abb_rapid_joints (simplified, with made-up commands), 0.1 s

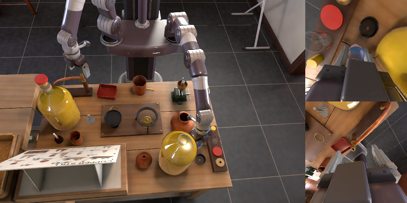R joints 35 6 10 126 0 40 -1, 298 -353 904, 0 0 -100, -57 -82 0, 94. L joints 5 73 5 41 -4 46 16, 680 257 739, 24 8 -97, 31 -95 0, 46. Torso joints 591. Base. Camera 1039 -84 1813, -50 9 -86, 9 99 6
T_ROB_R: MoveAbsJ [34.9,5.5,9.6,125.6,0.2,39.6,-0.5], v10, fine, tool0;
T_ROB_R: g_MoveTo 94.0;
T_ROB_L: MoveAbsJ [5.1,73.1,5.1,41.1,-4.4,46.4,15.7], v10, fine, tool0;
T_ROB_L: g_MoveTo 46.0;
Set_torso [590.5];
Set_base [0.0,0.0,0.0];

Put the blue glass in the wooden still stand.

T_ROB_L: MoveAbsJ [5.1,72.4,4.9,41.4,-4.4,47.0,15.6], v30, fine, tool0;
T_ROB_L: g_MoveTo 40.0;
